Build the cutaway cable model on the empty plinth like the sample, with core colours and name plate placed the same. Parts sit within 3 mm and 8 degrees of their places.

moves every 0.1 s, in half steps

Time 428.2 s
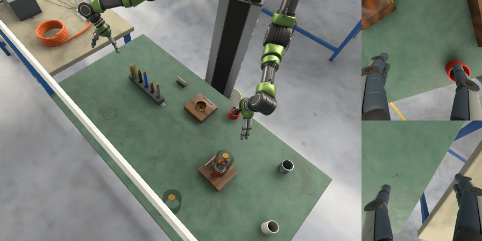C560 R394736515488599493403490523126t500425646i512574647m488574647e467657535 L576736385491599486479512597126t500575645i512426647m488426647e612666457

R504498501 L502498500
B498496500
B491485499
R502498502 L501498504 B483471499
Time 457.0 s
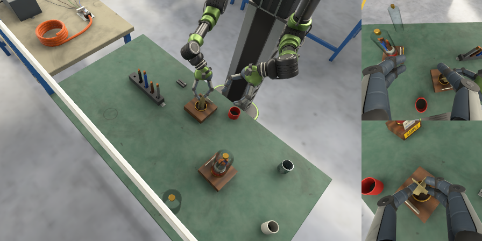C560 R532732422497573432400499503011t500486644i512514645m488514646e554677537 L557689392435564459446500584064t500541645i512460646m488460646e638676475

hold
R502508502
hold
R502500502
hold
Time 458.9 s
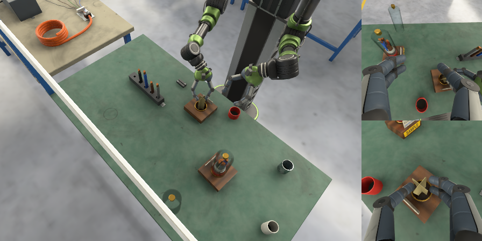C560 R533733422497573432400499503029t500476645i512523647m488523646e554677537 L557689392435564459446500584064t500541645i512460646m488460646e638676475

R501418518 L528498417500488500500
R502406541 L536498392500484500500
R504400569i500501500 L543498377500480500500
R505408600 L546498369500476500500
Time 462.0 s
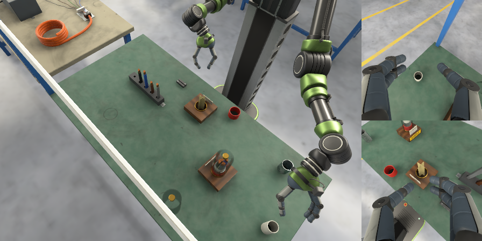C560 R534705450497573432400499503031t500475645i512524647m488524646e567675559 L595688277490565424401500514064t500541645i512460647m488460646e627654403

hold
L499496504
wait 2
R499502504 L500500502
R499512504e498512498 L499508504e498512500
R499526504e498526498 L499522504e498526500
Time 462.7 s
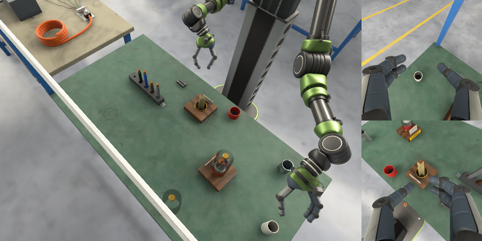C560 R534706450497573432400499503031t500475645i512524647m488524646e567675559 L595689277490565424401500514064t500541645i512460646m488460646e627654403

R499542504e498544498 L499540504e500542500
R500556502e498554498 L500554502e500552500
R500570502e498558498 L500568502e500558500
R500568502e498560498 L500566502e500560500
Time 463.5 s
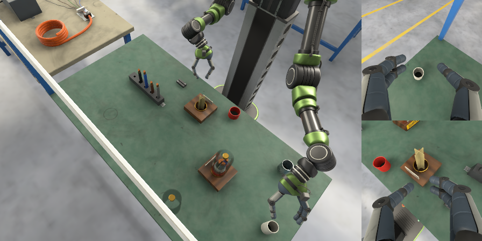C560 R534725450497573432400499503031t500475645i512524647m488524646e567692559 L595708277490565424401500514064t500541645i512460647m488460646e627670403

R500558502e498560498 L500556502e498558498
R500560502e498560498 L500558502e498558498
R500558502e498560498 L500556502e500558500
R499558504e498560498 L499556504e500558500
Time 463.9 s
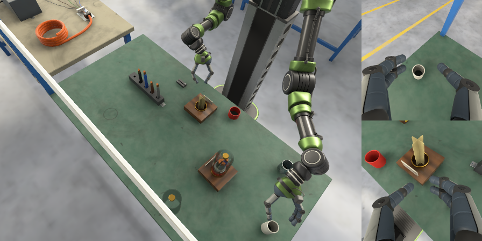C560 R534733450497573432400499503031t500475645i512524647m488524646e567701559 L595716277490565424401500514064t500541645i512460646m488460646e627680403

R499556504e498560498 L499554504e500558500
R499552504e498560498 L499550504e500558500
R500544502e496558497 L500542502e500556500
R500530502e496544497 L502528502e500542500
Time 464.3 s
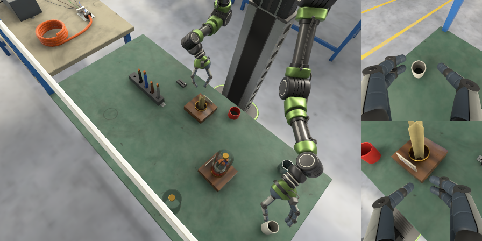C560 R534742450497573432400499503031t500475645i512524647m488524646e567710559 L595725277490565424401500514064t500541645i512460646m488460646e627689403

hold
hold
hold
L499498504
hold
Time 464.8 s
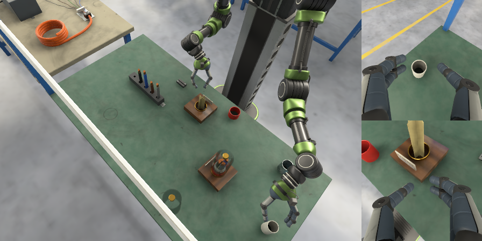C560 R534743450497573432400499503031t500475645i512524647m488524646e567714559 L595726277490565424401500514064t500541645i512460646m488460646e627692403

hold
L502510502
L506522501
L506528501498498500500
L506528499
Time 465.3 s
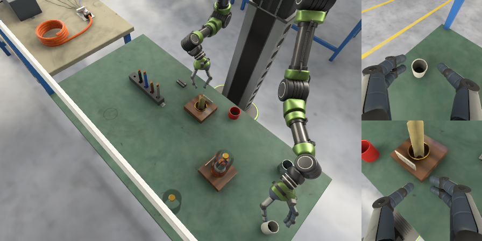C560 R534744450497573432400499503031t500475645i512524647m488524646e567714559 L595729277490564424401500514064t500541645i512460647m488460646e627692403

L504522501
L502516500
L500510500
hold
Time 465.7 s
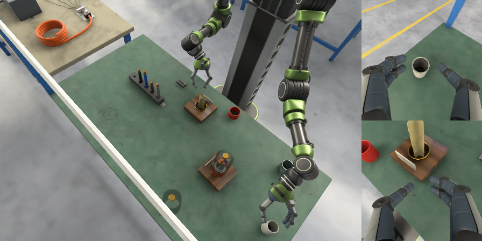C560 R534744450497573432400499503031t500475645i512524647m488524646e567714559 L596732276490564424401500513064t500541645i512460646m488460646e627692403

L500502502
hold
hold
hold
hold
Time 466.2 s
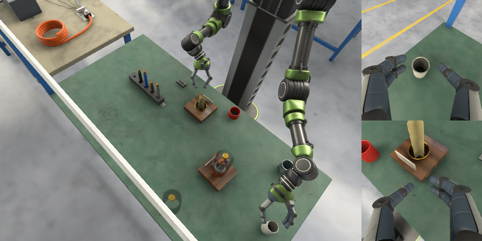C560 R534744450497573432400499503031t500475645i512524647m488524646e567714559 L596733276490564424401500513064t500541645i512460646m488460646e627691402

L501512496
L499526490500502502500
L500540488
L499544492
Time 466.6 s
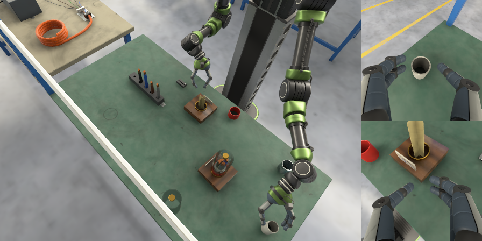C560 R534744450497573432400499503031t500475645i512524647m488524646e567714559 L596737274489564424401500514064t500541645i512460647m488460646e627690400

L501542496500500500500
L500536502
L500522502
hold
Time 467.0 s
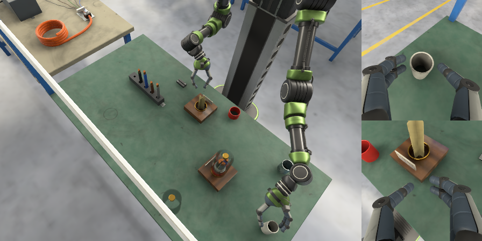C560 R534744450497573432400499503031t500475645i512524647m488524646e567714559 L596743274490564424401500513064t500541645i512460646m488460646e627687398

hold
Lt500496500i500504500m500504500
L501498504t500488500i500512500m500512500
Li500512500m500512500
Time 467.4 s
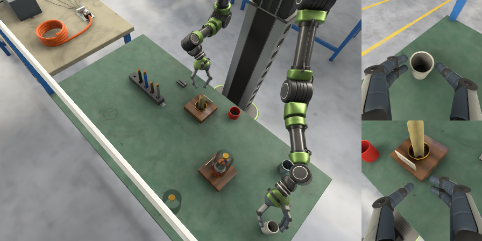C560 R534744450497573432400499503031t500475645i512524647m488524646e567714559 L596743274490564424401500513052t500535645i512466647m488466647e627687398

Lt500489500i500511500m500511500
Lt500492499i500506499m500506499
Lt500480494i500515496m500515496
Lt500470487i500524492m500523492
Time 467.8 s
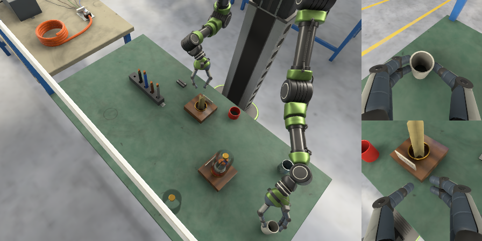C560 R534744450497573432400499503031t500475645i512524647m488524646e567714559 L596743274490564424401500513039t500528645i512472646m488473646e627687398

Lt500472488
Lt500473490
Lt500476491m500522493
Lt500477492i500523493m500521494
Li500522493
Lt500478492m500520494
L499494504t500478493i500521494
L499482504
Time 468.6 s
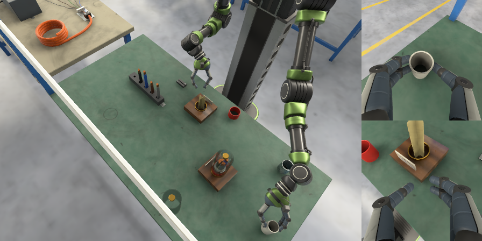C560 R534744450497573432400499503031t500475645i512524647m488524646e567714559 L596743274490564424401500513038t500527644i512472646m488473646e627687398

L497470508500504500500
L490456527502508500500
L481450550502514498500t500479493m500519495
L470448582503518496500i500520494
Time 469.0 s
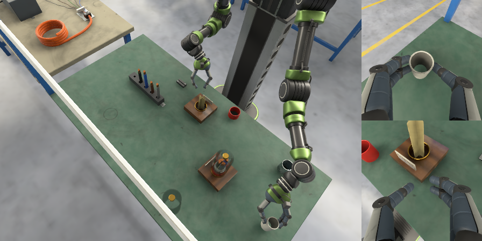C560 R534744450497573432400499503031t500475645i512524647m488524646e567714559 L594737278486565425402500518038t500527644i512472646m488473646e627690401

L458450607503522496500m500518495
L451454626505524497500
L446458634504524499500
L446462635504524499500
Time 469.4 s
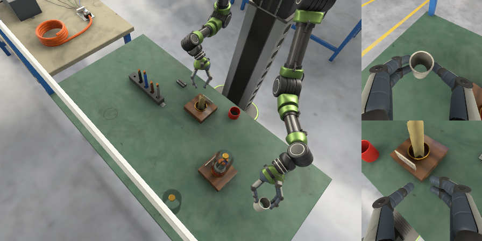C560 R534744450497573432400499503031t500475645i512524647m488524646e567714559 L586731296479567429405501530038t500527644i512472646m488473646e627701415

L445466637504524499500
R502498502 L445468637502526498500
L445470637502526498500
L445472637502526498500
